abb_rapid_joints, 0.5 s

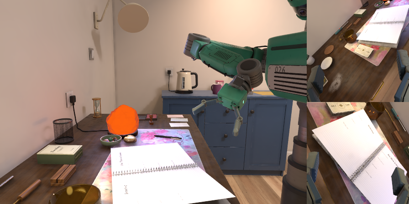R joints 102 2 74 115 42 73 79, 446 115 175, 68 34 -65, 63 -72 29, 116. L joints 148 19 -56 110 77 -87 20, 426 526 297, 65 -62 -44, -74 -63 -21, 116. Torso joints 255. Base. Camera 685 705 351, -11 -98 -18, -99 11 0
T_ROB_R: MoveAbsJ [102.3,1.8,73.9,115.2,42.4,73.5,79.2], vmax, fine, tool0;
T_ROB_R: g_MoveTo 116.0;
T_ROB_L: MoveAbsJ [148.5,18.5,-55.6,110.2,77.1,-87.2,20.0], vmax, fine, tool0;
T_ROB_L: g_MoveTo 116.0;
Set_torso [255.2];
Set_base [0.0,0.0,0.0];

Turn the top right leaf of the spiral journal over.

Stop;
